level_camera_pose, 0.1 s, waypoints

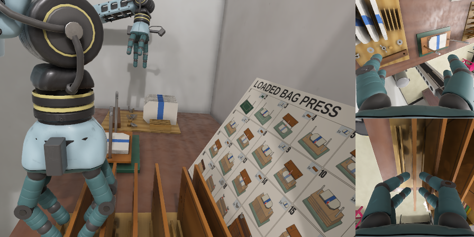R -106 219 271, 4 100 0, 99 -4 15, 17, tips 19 -16 131, 19 16 131, -19 16 131, -19 -16 131. L -142 68 988, -1 93 -37, -3 -37 -93, 112, tips 19 72 128, 19 -71 128, -19 -71 128, -19 72 128. Base. Camera 333, 3 27 96, 100 -10 0
R473555318504600500599496515017t500500500i500500500m500500500r500500500 L464517497499593463497463407112t500500500i500500500m500500500r500500500 B500500500

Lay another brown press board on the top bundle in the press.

R473556318503600500599497515017 L464517497499593462497462407112
